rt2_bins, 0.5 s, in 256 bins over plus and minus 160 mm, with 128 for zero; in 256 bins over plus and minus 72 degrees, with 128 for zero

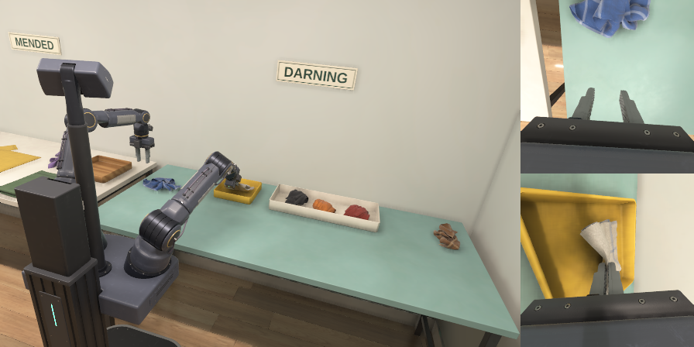R 794 -223 76, 73 0 -68, 68 0 73, 4. L 558 201 222, 0 0 -100, 0 -100 0, 40. Base. Camera -784 -754 861, 89 23 -40, 28 -96 8

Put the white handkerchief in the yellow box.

0 116 128 107 128 134 128 243 128 128 128 128 128 128 163 128 128 128
